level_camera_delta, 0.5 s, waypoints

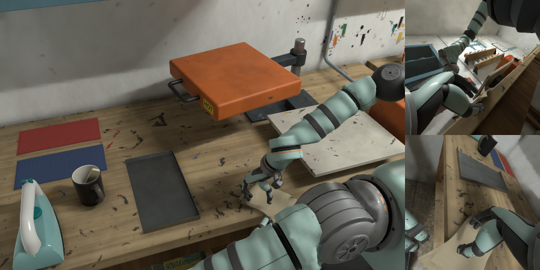R 151 800 738, 21 97 -12, -84 25 48, 48, tips 13 9 104, 18 69 105, 3 69 105. L 171 828 646, 45 50 74, -26 86 -43, 24, tips 13 -21 104, 18 -58 106, 3 -58 105. Camera 832, -1 61 79, 100 1 0

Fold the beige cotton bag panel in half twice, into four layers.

R500510500500499501500t500501500i500501500m500500500 L499500500500500500501t500500500i500500500m500500500
